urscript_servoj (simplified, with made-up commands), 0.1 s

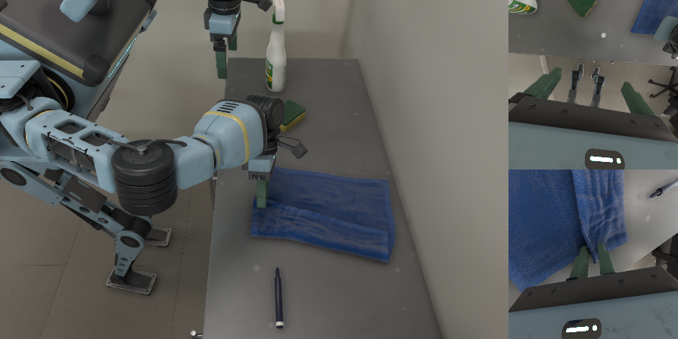R joints 130 29 -104 95 -99 99 -114, 553 -216 28, 7 -42 -90, -3 -91 42, 18. L joints 151 17 -88 98 -62 96 -97, 432 23 238, 0 0 -100, 0 -100 0, 110. Torso joints 314. Camera 614 -766 753, -10 66 -75, 99 15 1
right: servoj([2.2651, 0.5092, -1.8218, 1.6617, -1.7343, 1.7340, -1.9953])
right: rq_move(213)
left: servoj([2.6300, 0.2982, -1.5306, 1.7120, -1.0874, 1.6786, -1.6905])
left: rq_move(0)
set_torso([0.314])

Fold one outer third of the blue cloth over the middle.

right: servoj([2.2882, 0.4903, -1.8021, 1.6563, -1.7070, 1.7632, -1.9917])
